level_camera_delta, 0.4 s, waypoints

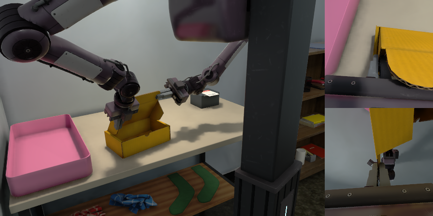R -32 302 1010, -80 0 -59, 48 59 -65, 3. L -183 378 895, -30 86 42, 79 -3 62, 2. Base. Camera 500, -2 33 94, 100 5 0

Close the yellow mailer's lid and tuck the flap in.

R499500500500500501501 L500502499499501500520 B500500500
